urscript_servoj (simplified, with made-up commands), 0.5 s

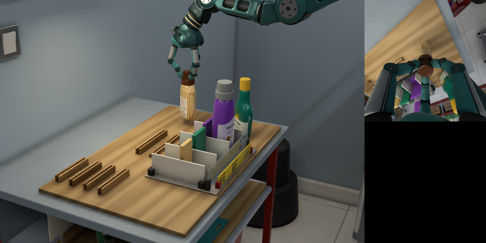R joints 38 52 44 22 -62 145, 587 -352 1043, -1 0 -100, -99 13 1, 26, tips 0 -21 151, 19 11 152, -18 10 151. Torso joints 827. Base. Camera 734 1192 1519, -8 -92 -38, -100 8 0
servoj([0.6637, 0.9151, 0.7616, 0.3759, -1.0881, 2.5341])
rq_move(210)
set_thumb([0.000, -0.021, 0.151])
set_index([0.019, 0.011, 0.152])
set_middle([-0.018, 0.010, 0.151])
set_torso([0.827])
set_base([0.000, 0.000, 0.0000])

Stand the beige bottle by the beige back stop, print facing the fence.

servoj([0.6249, 0.9382, 0.7798, 0.6158, -1.4289, 1.9915])
rq_move(235)
set_thumb([0.000, 0.005, 0.137])
set_index([-0.016, -0.009, 0.126])
set_middle([0.015, -0.008, 0.127])
